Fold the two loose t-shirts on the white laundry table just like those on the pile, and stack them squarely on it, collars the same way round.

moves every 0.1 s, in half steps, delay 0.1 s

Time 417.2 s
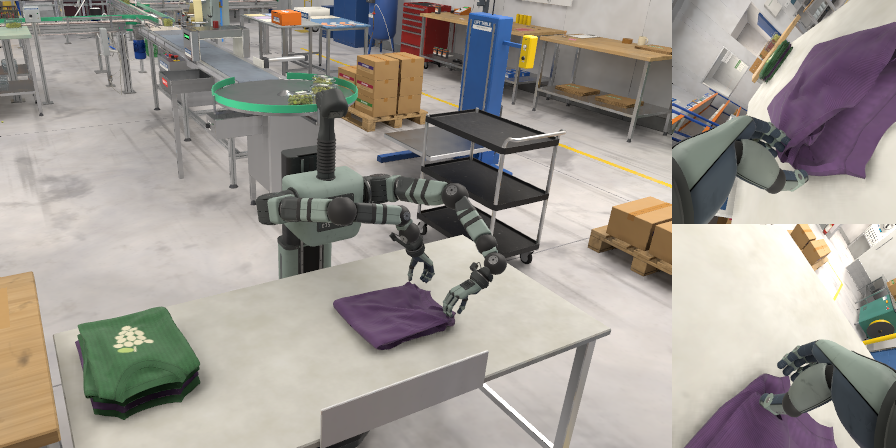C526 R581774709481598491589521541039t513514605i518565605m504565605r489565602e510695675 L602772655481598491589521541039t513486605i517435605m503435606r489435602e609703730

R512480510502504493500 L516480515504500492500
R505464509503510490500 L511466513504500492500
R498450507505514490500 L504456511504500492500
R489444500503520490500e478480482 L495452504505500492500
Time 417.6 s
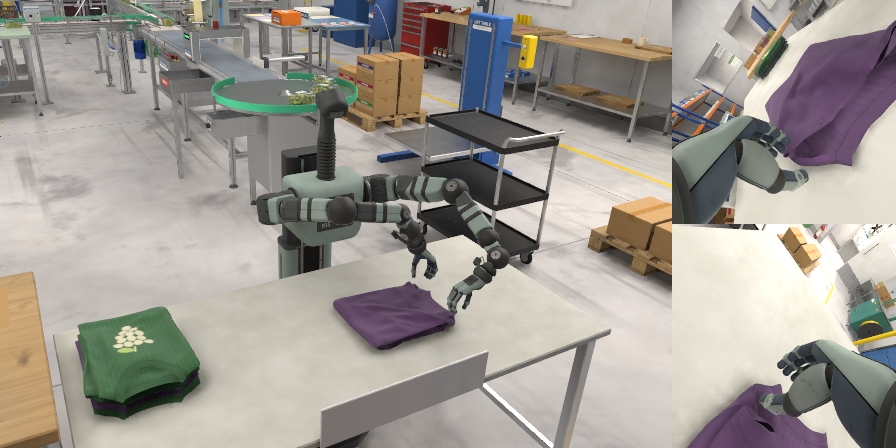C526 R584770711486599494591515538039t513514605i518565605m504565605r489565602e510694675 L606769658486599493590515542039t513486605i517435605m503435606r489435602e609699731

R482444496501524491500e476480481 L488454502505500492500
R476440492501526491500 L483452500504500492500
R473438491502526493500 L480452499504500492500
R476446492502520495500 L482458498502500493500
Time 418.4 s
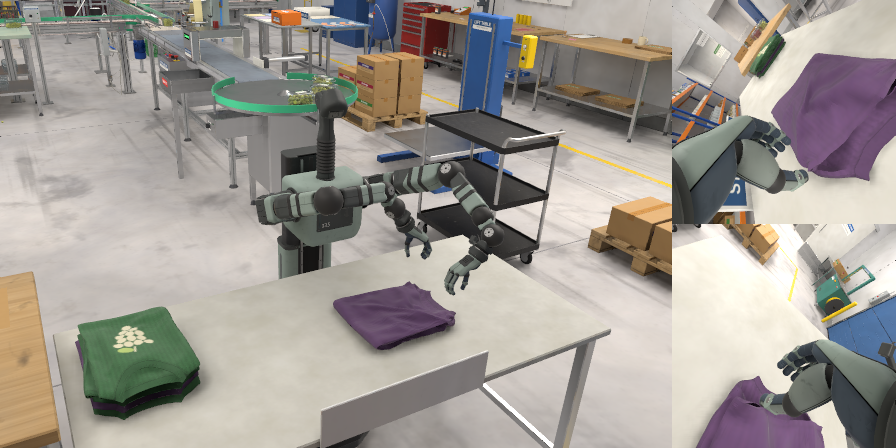C526 R577750709495600500599505512039t513514605i518565605m504565605r489565602e500684669 L602752658495600498591505542039t513486605i517435605m503435606r489435602e604685733

hold
hold
B500504492
B499511477
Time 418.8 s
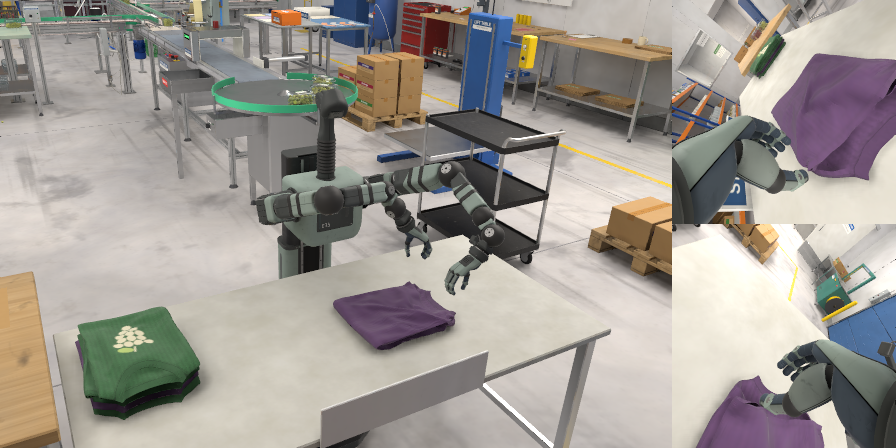C526 R577750709495600500599505512039t513514605i518565605m504565605r489565602e500684670 L603753658495600498591505542039t513486605i517435605m503435606r489435602e604685733

B499520460
B498527446
B498532436
B499535431
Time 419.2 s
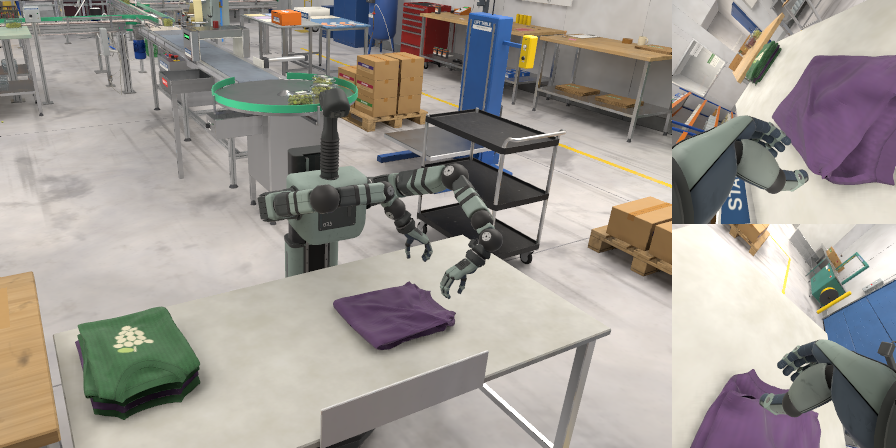C526 R578750704495600500600505502039t513514605i518565605m504565605r489565602e497684673 L597752651495600499594505532039t513486605i517435605m503435606r489435602e607685725

B499535431
B499531437
B499526447
B499519462
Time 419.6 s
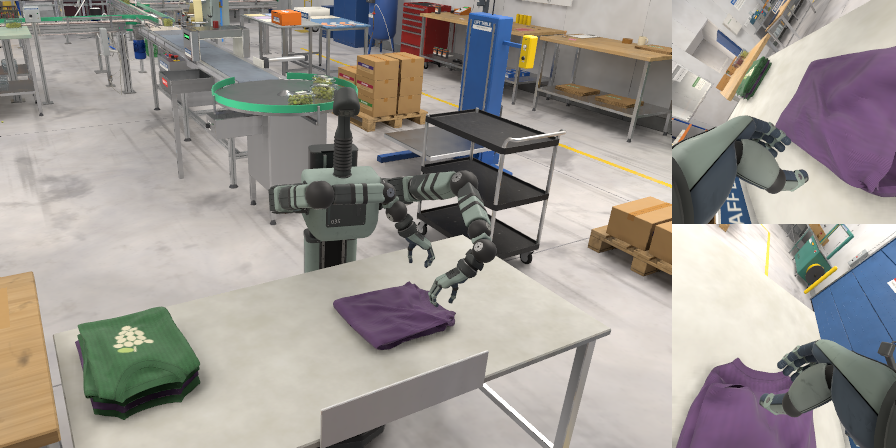C526 R578750695495600501598505482039t513514605i518565605m504565605r489565602e492684680 L587753639495600500599505513039t513486605i517435605m503435606r489435602e611685710

B499510479
hold
hold
hold
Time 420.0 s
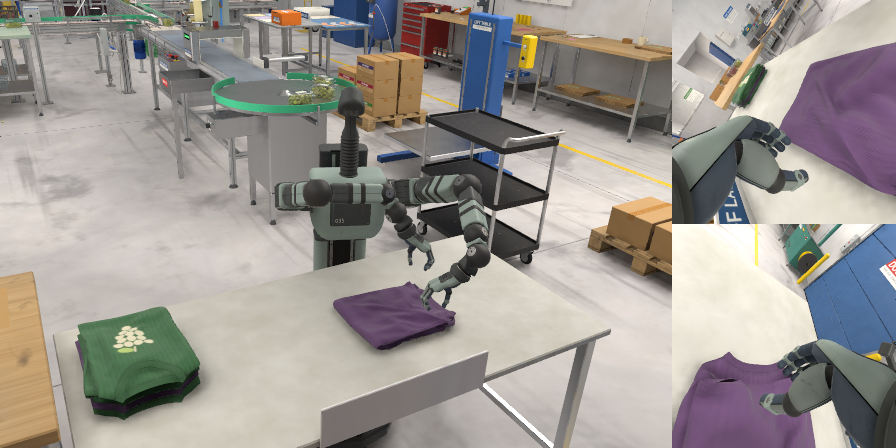C526 R578750692495600502597505475039t513514605i518565605m504565605r489565602e491684683 L582753635495600500600505506039t513486605i517435605m503435606r489435602e611685703

hold
hold
R494496500500508500500 L492498501
R483490496500516500500 L483498500499498498500
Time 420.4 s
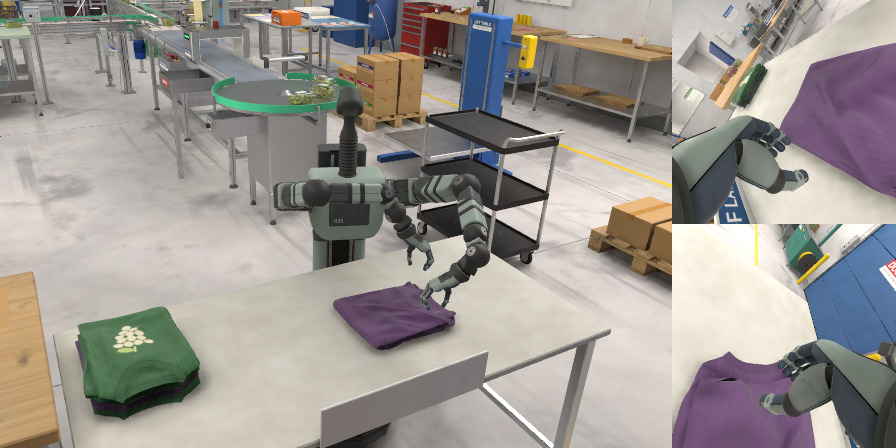C526 R578750692495600502597505475039t513514605i518565605m504565605r489565602e491684683 L582753635495600500600505506039t513486605i517435605m503435606r489435602e611685704

R474486493500526500500 L471498498500496496500
R467486491500534500500 L466498496500496496500
R464488490500538500500 L464498496500496496500
R464490490500538500500 L466498496500496496500
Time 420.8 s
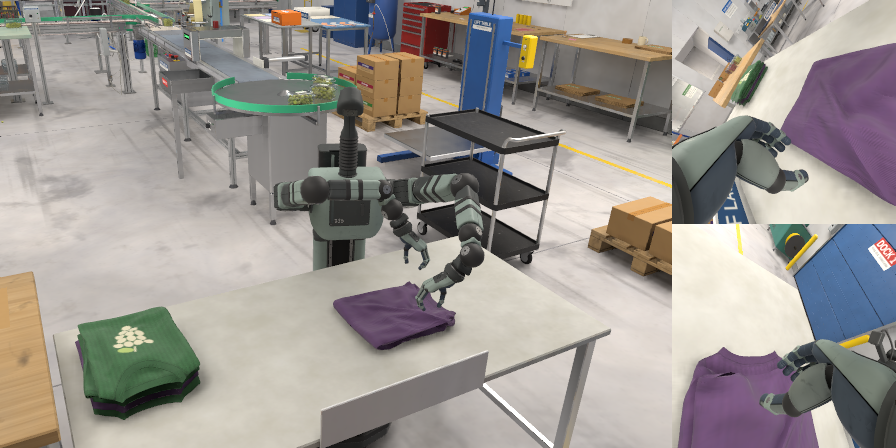C526 R573748690495600503591506458039t513514605i518565605m504565605r489565602e489681684 L578753634497600500600503508039t513486605i517435605m503435606r489435602e609684703

R466490489500538500500 L466498496500496496500
R466490489500538500500 L466498496500494496500
R463492488500538500500e498470518 L467498497500494496500
R462494489500538500500e496460525 L468498495499496496500
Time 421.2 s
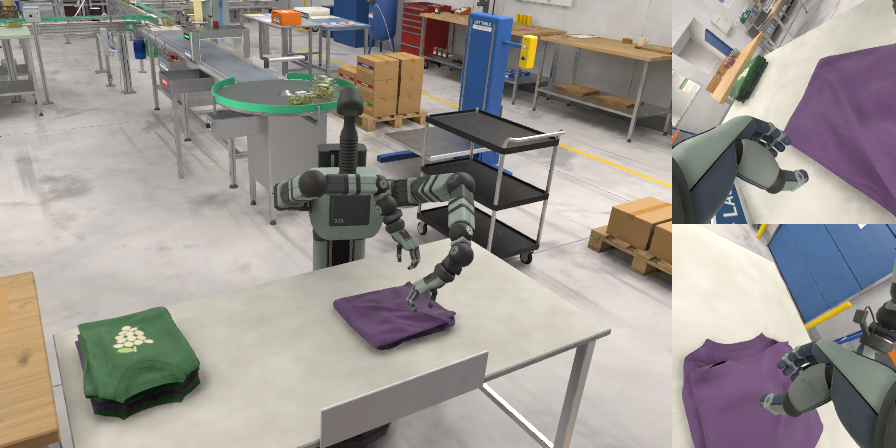C526 R566746687496600504575506435039t513514605i518565605m504565605r489565602e488677686 L571753633500600501599500511039t513486605i517435605m503435606r489435602e606683701

R462496489501538502500e498460529 L466498496499496496500
R462496489501538502500e500466528 L467498497500496496500
R462496489500538500500e502468527 L469498497500496496500
R462498489500538500500e502470529 L468498495500496496500
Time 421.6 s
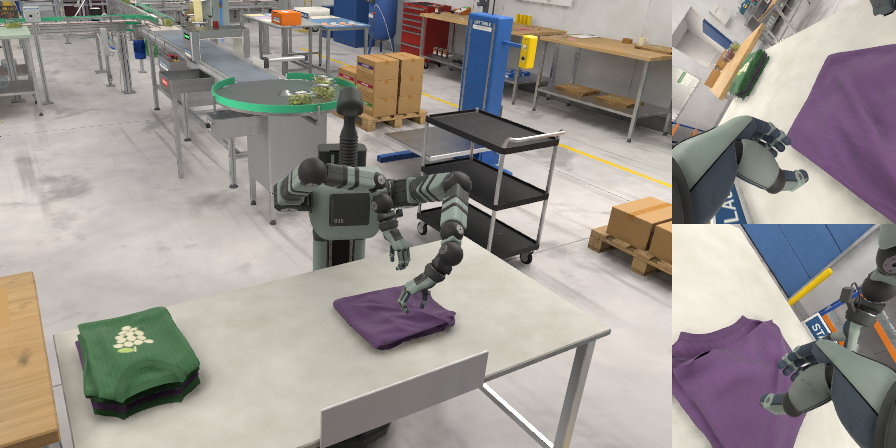C526 R559745684497600506554507416039t513514605i518565605m504565605r489565602e487669691 L565753632503600501599497514039t513486605i517435605m503435606r489435602e602682700

R461498487500538500500e504472528 L468500495500494496500
R460498489500538500500e504474528 L469500497500494496500
R460498489500538500500e503478525 L471498496500496496500
R462502489503538501500e501488515 L471500496500496496500
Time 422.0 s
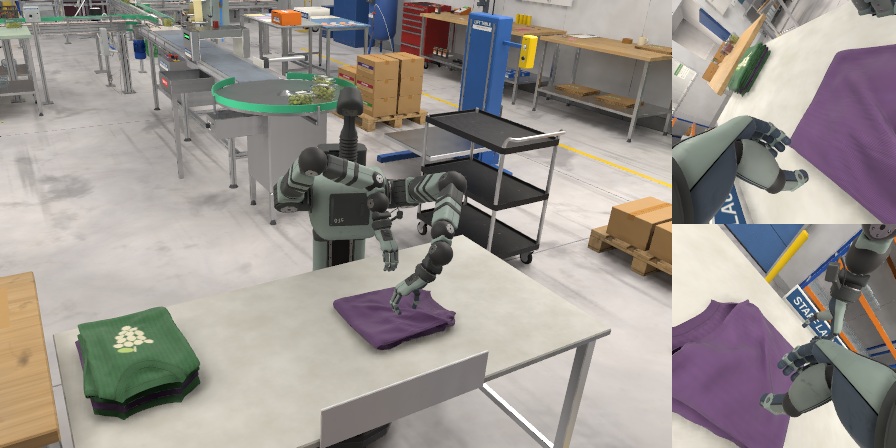C526 R551745682499600507529507405039t513514605i518565605m504565605r489565602e488662697 L558753630506600502598494518039t513486605i517435605m503435606r489435602e598681698

R461504487504538499500e500490511 L473502495500496496500
R461506487506538498500e498490511 L473504495500496494500
R459510488504536499500e497496503 L473506495500496494500
R459514488504536499500e498504494 L471506498500496496500
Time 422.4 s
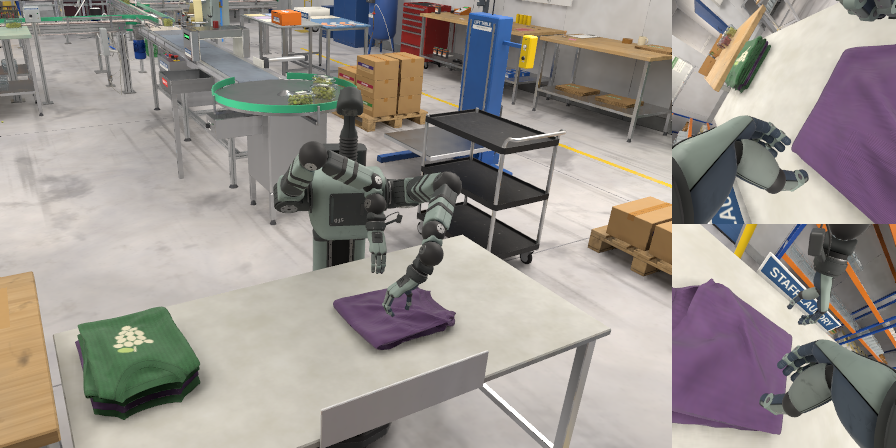C526 R543746679501600510502510400039t513514605i518565605m504565605r489565602e487659701 L553753629509600502597490521039t513486605i517435605m503435606r489435602e594681696

R459516488504538499500e499504496 L473510497500496496500
R459520488506538498500e500500500 L473512497500496496500
R459522488506536498500 L475512496500496496500
R459522488504538499500 L475512496500496496500
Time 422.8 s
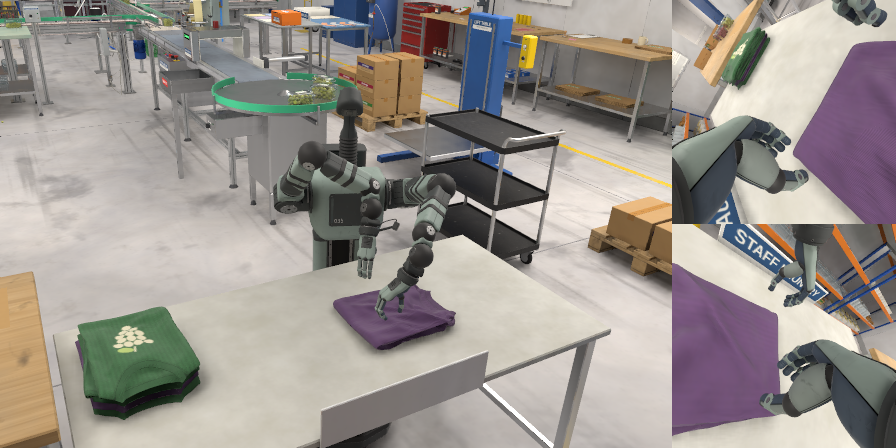C526 R535750676505599512475513404039t513514605i518565605m504565605r489565602e487659701 L548756628513599503596487524039t513486605i517435605m503435606r489435602e589682694

R459526488504538499500 L473514497500496496500
R458528486504538499500 L473516497500496496500
R456530486504536499500e494514483 L475516496502496495500
R456530486504536499500e496510489 L477518496502496495500
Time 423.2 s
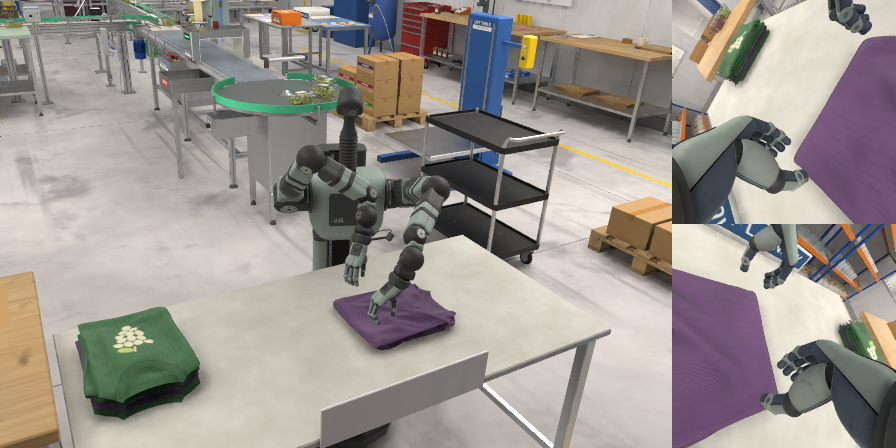C526 R526755672510599513450516415039t513514605i518565605m504565605r489565602e486662697 L542759627516599504595484526039t513486605i517435605m503435606r489435602e584683692

R456530486504538499500e494514483 L477518496500496496500
R457530488504536499500e489520476 L477516496500496496500
R464528490504530499500 L480514499
R474520493504522499500 L487510499499498498500
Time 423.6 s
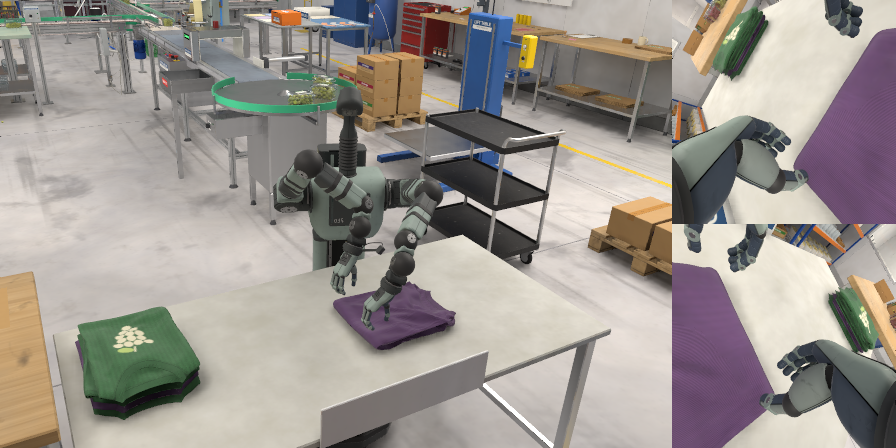C526 R518762669515598513429519432039t513514605i518565605m504565605r489565602e484665693 L538763625519598506594480529039t513486605i517435605m503435606r489435602e579686690

R486510497502512499500 L494504502
L497500503
hold
hold
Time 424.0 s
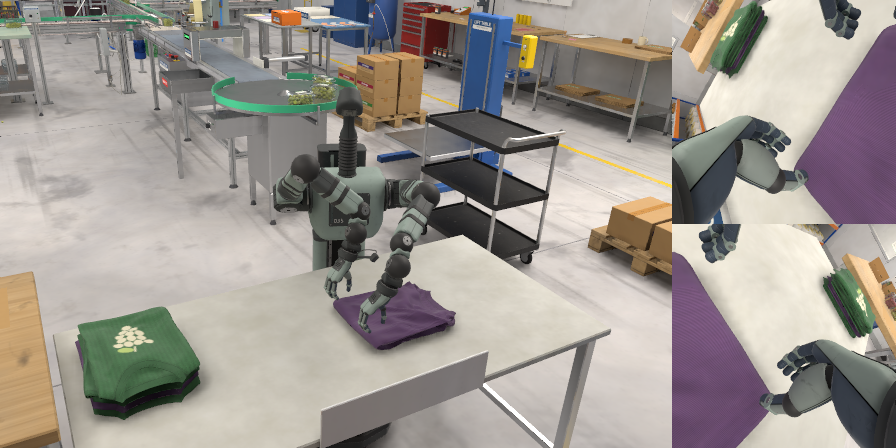C526 R514765668517598513423521440039t513514605i518565605m504565605r489565602e482667691 L536764625519598506593480530039t513486605i517435605m503435606r489435602e577687689

hold
hold
R501498502 L501500502
R503498501
hold
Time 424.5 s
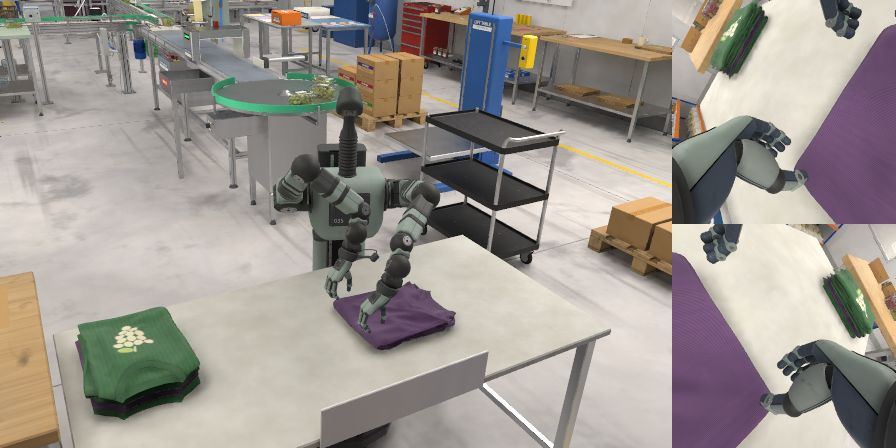C526 R514765668516598513423521440039t513514605i518565605m504565605r489565602e482667691 L536764625519598506593480530039t513486605i517435605m503435606r489435602e577687689

hold
L501498502
hold
R499504503 L501504502
R499512503 L499512503501500497500
R499522503501500497500 L499522503500500496500
